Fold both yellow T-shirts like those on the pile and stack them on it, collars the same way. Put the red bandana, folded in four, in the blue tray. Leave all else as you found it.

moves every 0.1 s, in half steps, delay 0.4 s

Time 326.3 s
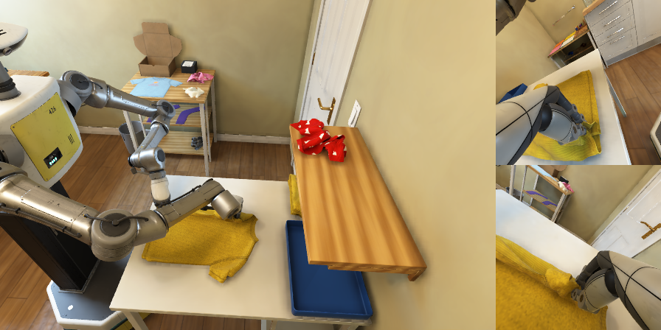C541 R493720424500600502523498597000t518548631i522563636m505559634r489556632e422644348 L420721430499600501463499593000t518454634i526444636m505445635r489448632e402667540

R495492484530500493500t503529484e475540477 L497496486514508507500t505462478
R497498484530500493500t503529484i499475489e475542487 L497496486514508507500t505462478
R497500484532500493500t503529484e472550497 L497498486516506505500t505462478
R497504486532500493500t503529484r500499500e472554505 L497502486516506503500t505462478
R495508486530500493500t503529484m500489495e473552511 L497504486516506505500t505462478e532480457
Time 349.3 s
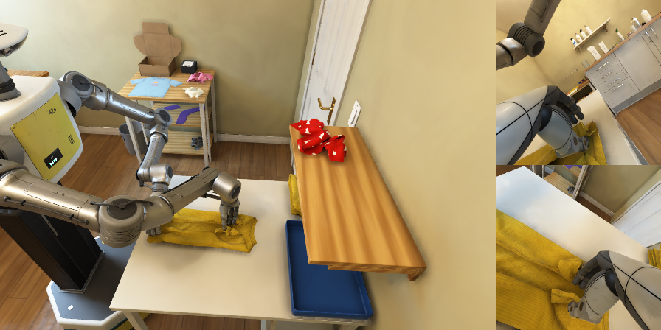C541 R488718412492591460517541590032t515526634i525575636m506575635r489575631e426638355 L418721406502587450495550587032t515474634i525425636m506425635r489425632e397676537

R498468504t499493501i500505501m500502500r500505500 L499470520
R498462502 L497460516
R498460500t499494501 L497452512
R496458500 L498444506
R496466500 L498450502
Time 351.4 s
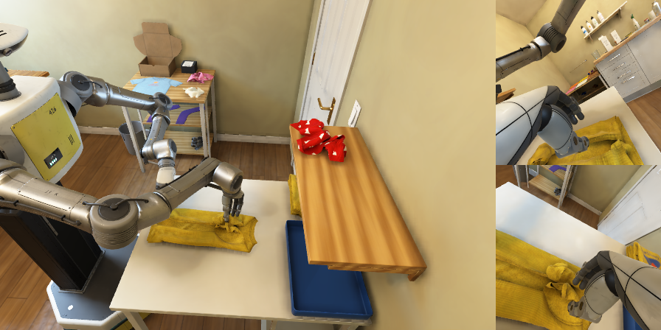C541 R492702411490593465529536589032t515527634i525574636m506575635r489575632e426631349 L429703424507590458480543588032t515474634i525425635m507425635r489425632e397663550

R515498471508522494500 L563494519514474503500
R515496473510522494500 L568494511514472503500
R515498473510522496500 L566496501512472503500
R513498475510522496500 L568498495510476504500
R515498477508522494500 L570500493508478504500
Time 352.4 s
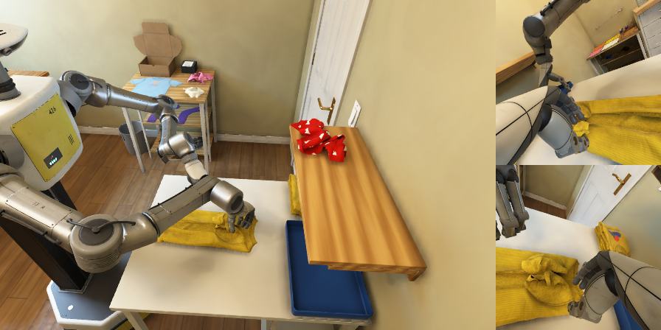C541 R500702399487598483561521576032t515527634i525574636m506575635r489575632e421633336 L462701433513597481442523578032t515474634i525425635m507425635r489425632e404662543

R511510486504522492500 L573510489506480504500
R509512486504520492500 L568512491506482504500
R509512488504518492500 L569512489506482504500
R508514490506518492500 L567512489506484502500
R506514492504518492500 L561512489504484502500
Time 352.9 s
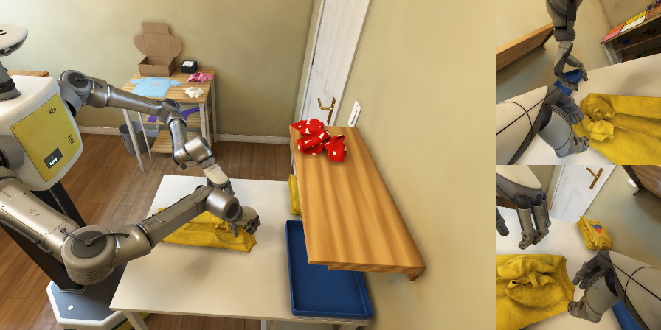C541 R504703394492599493578510561032t515527634i525574636m506575635r489575632e418637330 L483703430509599489426514566032t515474634i525425635m507425635r489425632e414660531

R506512492504516492500 L556512491504484502500
R504512494504514492500 L552512490504486502500
R504510496504514494500 L548510492504488502500
R502510496502512496500e500514508 L542510492504490502500
R504508498502510496500e500508508 L534510494502492500500
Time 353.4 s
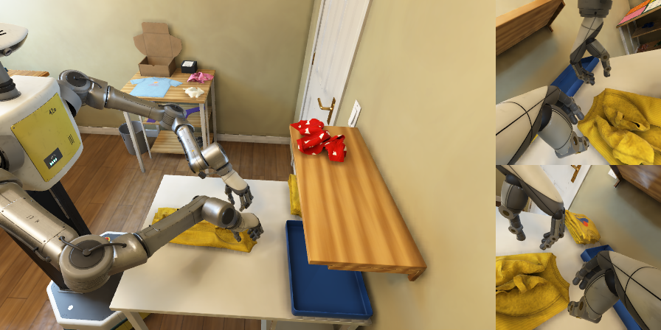C541 R507707392497600498587503549032t515527634i525574636m506575635r489575632e415643328 L500707428506600494417508555032t515474634i525425635m507425635r489425632e421658516

R502506498502508496500 L526508495502494500500
L514502499
hold
R498498502 L498498502
hold
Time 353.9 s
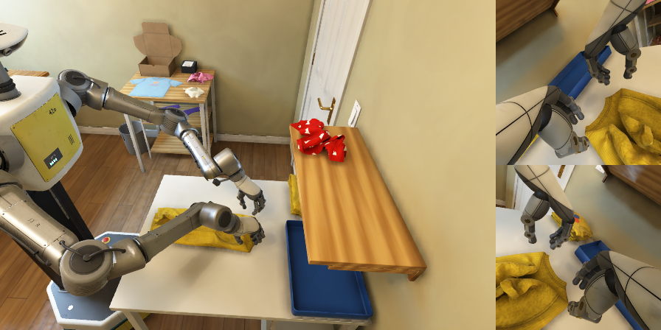C541 R509710390502600501592498538032t515527634i525574636m506575635r489575632e413647328 L512710426503600498412504546032t515474634i525425635m507425635r489425632e426656503

hold
hold
hold
L496496502
hold
hold
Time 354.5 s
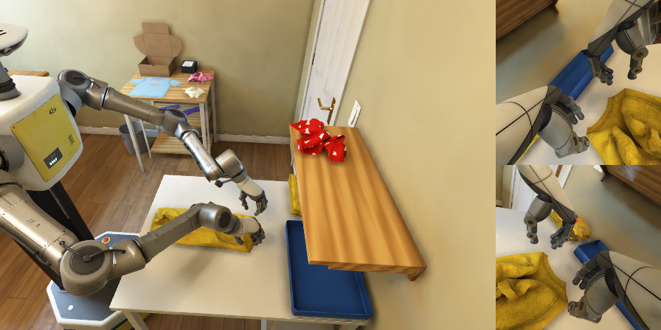C541 R510711390503600502593497536032t515527634i525574636m506575635r489575632e413648328 L514711426503600499411503545032t515474634i525425635m507425635r489425632e426655500

R498498502
hold
R498502504 L498502500
R500506506 L500508498
R502514508498498500500 L502514496
R504520508498496498500 L502520494500502500500
R504524508 L500524492500504500500
R502528506500496498500 L500528492
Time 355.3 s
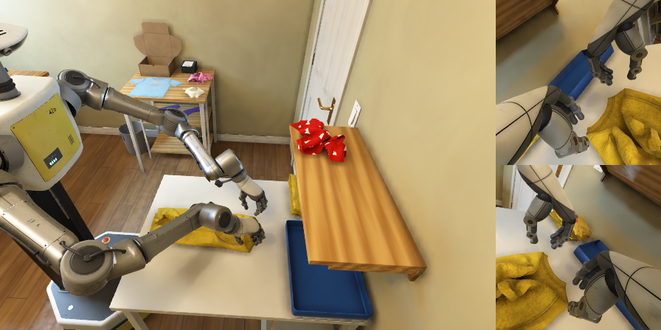C541 R510711391503600502593497536032t515527634i525574636m506575635r489575632e413648329 L514711426503600499411503545032t515474634i525425635m507425635r489425632e426655500

R500528506 L500528496500502498500
R498528506 L498526498
R498524502 L496522500
R496518502 L496518502
R496512502 L498512500
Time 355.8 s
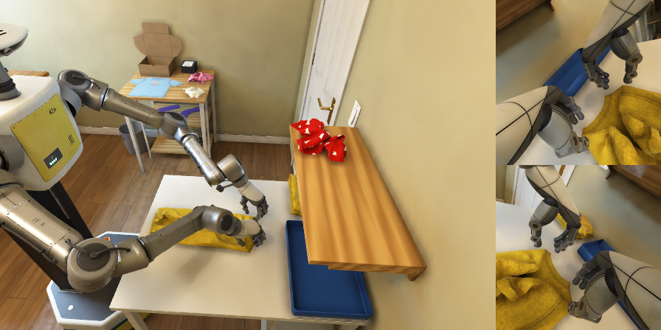C541 R511717392503600501592497539032t515527634i525574636m506575635r489575632e414651332 L515717424503600499412503547032t515474634i525425635m507425635r489425632e426657496

L498504500
hold
hold
hold
R498498500
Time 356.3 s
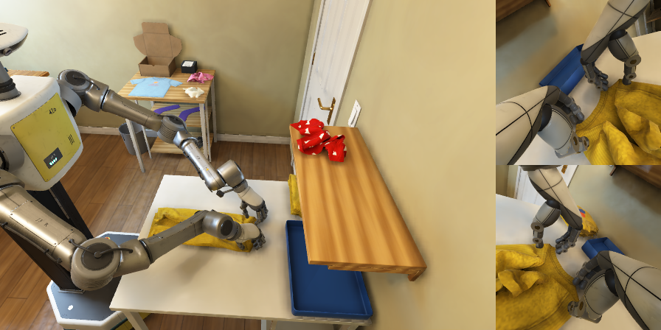C541 R511723393504600501592496539032t515527634i525574636m506575635r489575632e413654334 L515723424503600499412504547032t515474634i525425635m507425635r489425632e424660494

R498502500 L498500502
R498504502 L498502502
R498506502
R498506502 L496500500
R498506500
L498502500
L500502502
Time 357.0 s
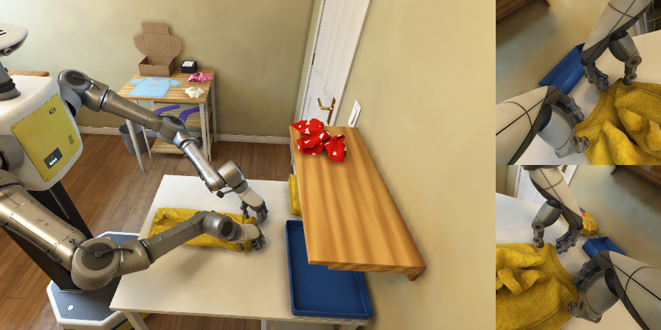C541 R511724393504600501592496539032t515527634i525574636m506575635r489575632e413655335 L516723424503600499412504547032t515474634i525425635m507425635r489425632e424660493

L498502502
hold
hold
hold
Rt500503501i500496500m500497501r500496500 Lt500497500i500504500m500503500r500504500
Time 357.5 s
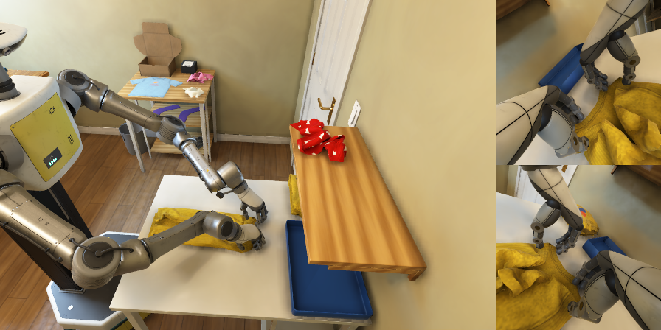C541 R511724393503600501592496539032t515526634i525574636m506575635r489575632e413655335 L515724423503600499412504547032t515474634i525425635m507425635r489425632e424660493

R496506502t501504500i500494499m500496500r500494500 L498502502t501496500i500505500m500505500r500506500
Rt501505500i500494500m500495500 L498504502i500505500r500506500
R496506500t501506500i500495500m500495500r500494500 Lt501496500i500506500m500505500r500506500
Ri500496500m500495500r500494500 L498506500i500505500m500505500r500506500
Rt501504500i500494500m500495500r500494500 Lt501496500i500506500m500505500r500506500
Rt501505500i500495500m500495500r500494500 Li500506500m500505500r500506500
Rt501505500i500495500m500495500r500494500 Lt501496500i500506500m500505500r500506500
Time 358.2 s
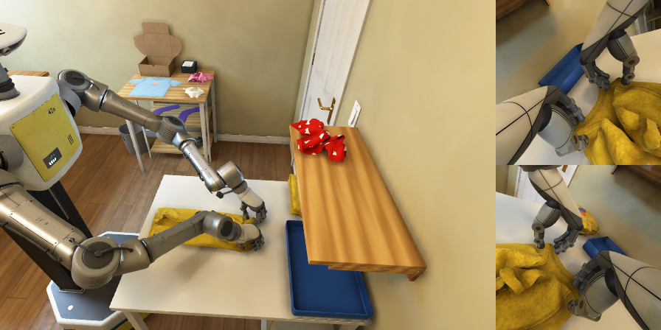C541 R511724393503600501592497539025t515529634i525569635m506571635r489570632e413655335 L515724424503600499412504547025t515471634i525430636m507430635r489430632e424660493

Rt501505500i500494500m500495500r500494500 Lt501496500i500506500m500505500r500506499
Rt501505500i500494500m500495500r500494500 Lt501495500i500506500m500505500r500506499
Rt501505500i500494500m500495500r500494500 Lt501495500i500506499m500505500r500506500
Rt501505500i500494499m500495500r500494499 Lt501495500i499507499m500505500
Rt501505500i500494499m500494500 L498504502t501494500m500506500r500504500
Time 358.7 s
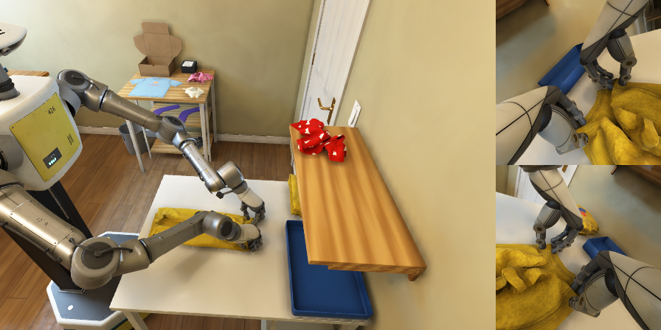C541 R511724393504600501592496539011t516535634i525562636m506563636r489561632e413655335 L515724423503600499412503547013t516467634i525439636m507437635r489440632e424660492

Rt501506500m500494500 Lt501494500m500506499
Rt501509497i498494498m500498498 L500506502t501493500
Rt503526490i495486494m500493496 Lt501497499i500499500m500502499
Rt505540480i493478489m499488493 Lt502482494i498508497m499506497
Rt506544477i494475487m499487493 L498506502t504467486i496516493m499511495
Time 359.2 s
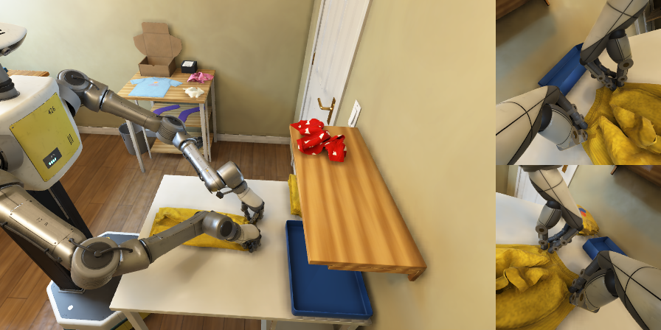C541 R511724393504600501592496539000t517540635i526554636m506554636r489551631e413655335 L515724423503600499412503547000t516462635i525448635m507445636r489448631e424660492

Rt506543477 Lt506458478i494522489m499514493
Rt506541477m501491495 Lt505460478
R498506500t506541478 Lt505461479m499514492
Rt505540478 Lt505463479
Rt505540478i492476487r500501501 L496504502t505463479
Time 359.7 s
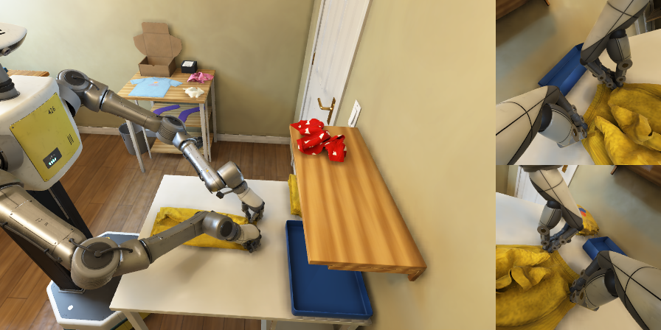C541 R511724393504600501592496539000t517543635i525554636m505550634r489551631e413655335 L515724423503600499412504547000t517457634i523451634m507446636r489449631e424660492

Rt505539478 L496506502t505463480
R496506500t505539478 L496506504t505463480
Rt505538478 Lt505463480
R496506500t505538479i491476488 Lt505463479
Rt505538479 L496506502t505463479
R496506500t505537479 Lt505463479
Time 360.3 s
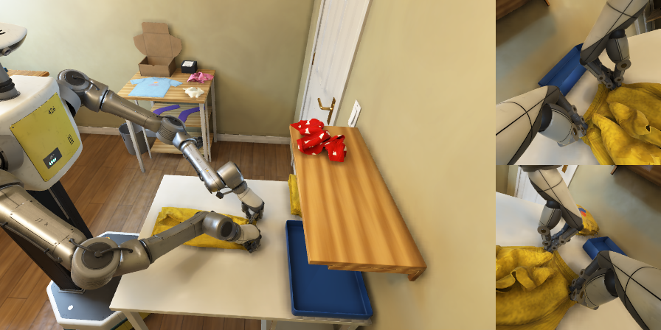C541 R511724393504600501592496539000t518546634i527554636m503548633r489550631e413655335 L515724423504600499412504547000t518455634i525449635m505448636r489449631e424660493

Rt505537479 Lt505463479
Rt505537479 L496508504t505463479
Rt505537479 Lt505463479
Rt505537479 Lt505463479
Rt505537479 L496506502t505463479
Rt505537479 Lt505463479
Rt505537479 Lt505463479
Rt505537479m502493496 Lt505463479
Rt505537479 Lt505463479
Rt505537479 Lt505463479
R496502500t505537479 L494502504498502502500t505463479
R494496502500500502500t505537479 L492494504t505463479
R492486502t505537479 L492484504t505463479
R490476502502500500500t505537479 L490474502t505463479
R488466499502500498500t505537479 L486466501498500498500t505463479
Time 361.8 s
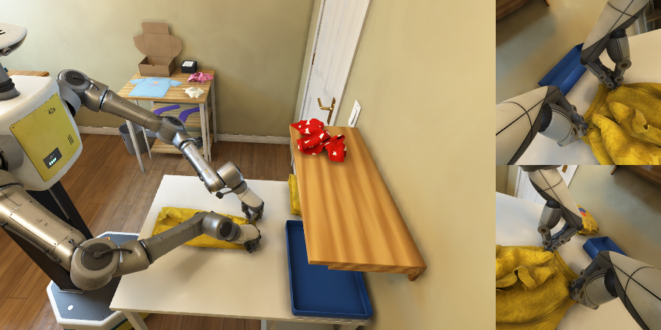C541 R510724393504600501592496539000t518547634i527554636m504548633r489550631e413655335 L515724423504600499412504547000t518455634i525449635m505448636r489449631e424661493

R484462501t505537479 L484462503t505463479
R482460501500500496500t505537479 L480460503498502498500t505463479
R480460503502500496500t505536479 L478458503498502498500t505463479
R476462503502500496500t505536479 L474458503498500496500t505463479
R474460503502498496500t505536479 L472458503498500496500t505463479
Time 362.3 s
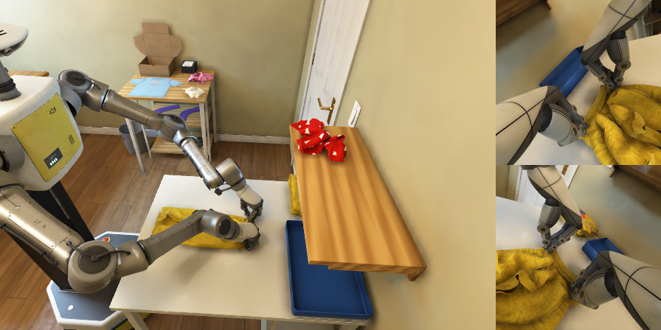C541 R509720393503600502592496540000t518547634i527554636m504548633r489550631e412654332 L513720424504600497412504548000t518455633i525449635m505448636r489449631e424660497

R470460503502498496500t505536479 L468460503496502496500t505463479
R468462503502500496500t505536479 L468460505496500496500t505463479
R468466503504500494500t505536479 L466464504496500496500t505463479
R468468503t505536479 L466466504498500496500t505464479
R468472503502500496500t505536479 L466472502498502496500t505464479e495498524
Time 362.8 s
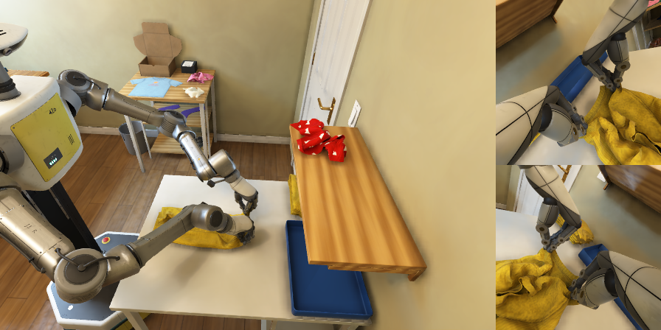C541 R504710393507600503591492540000t518547634i527554636m504548633r489550631e409652325 L508709424507600496413508548000t518455633i525449635m505448636r489449631e423660505

R470474505502500496500t505536479 L470474503498502496500t505464480e495498522
R474480503502498496500t505536479 L474478503496502496500t505464480m500513493e495500518
R480484501502498496500t505536479 L478484503t505464480i493522488
R486490501t505536479e496496494 L484490503498500498500t505464479
Rt505536479e502494498 L492494502t505463480
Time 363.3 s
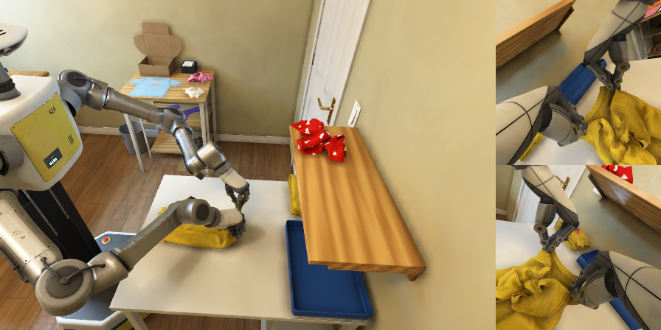C541 R496701394512599505591487540000t518547634i527554636m504548633r489550631e404651318 L500701425511599493414513549000t518454633i525448635m505448636r489449631e421661513

Rt505536479 L496498500500500500500t505463479
Rt505536479 Lt505463479
Rt505536479 Lt505463479
Rt505536479 Lt505463479
Rt505536479 Lt505463479
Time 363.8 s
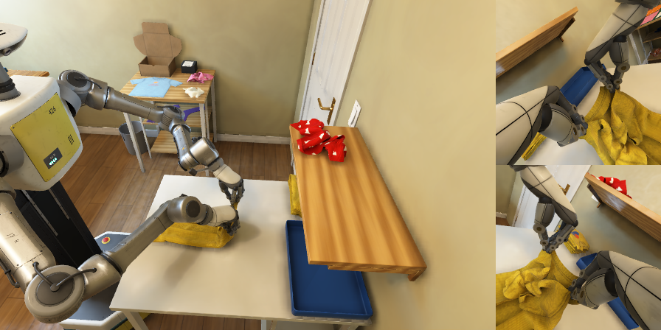C541 R492698394514599507590484540000t518547634i527554636m504548633r489550631e402651314 L495697425514599491414516549000t518454633i525448635m508448636r489449631e419661517

R494492502502500498500t505536479 L496494502t505463479
R488482501t505536479 L490486502500500498500t505463479
R482478503502500496500t505536479 L484480501t505463479
R480480503502500496500t505536479 L480482501498500496500t505463479
R476484503502500496500t505536479 L476484503t505463479
R476486501502500496500t505536479 L474486503498500496500t505463479
